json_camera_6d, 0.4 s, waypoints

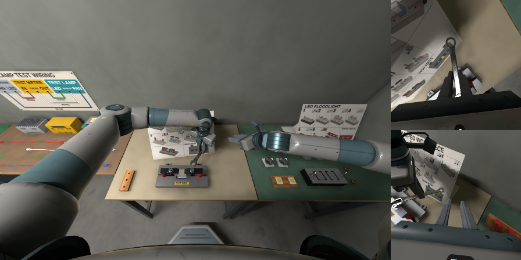R 210 46 718, -36 1 93, 86 -38 33, 28. L 38 122 771, 0 67 75, 83 41 -37, 17. Base. Head 0 48. Camera 794, 0 -67 -75
{"right": {"position": [0.210, 0.046, 0.718], "rotation": [-0.355, -0.927, -0.124, 0.865, -0.376, 0.333], "gripper": 0.028}, "left": {"position": [0.038, 0.122, 0.771], "rotation": [0.553, -0.623, 0.553, 0.833, 0.412, -0.370], "gripper": 0.017}, "base": [0.000, 0.000, 0.000], "head": [-0.003, 0.838]}

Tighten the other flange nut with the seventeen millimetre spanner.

{"right": {"position": [0.210, 0.046, 0.718], "rotation": [-0.355, -0.927, -0.124, 0.865, -0.376, 0.334], "gripper": 0.028}, "left": {"position": [0.046, 0.130, 0.776], "rotation": [0.595, -0.600, 0.535, 0.803, 0.443, -0.398], "gripper": 0.000}, "base": [0.000, 0.000, 0.000], "head": [-0.003, 0.838]}
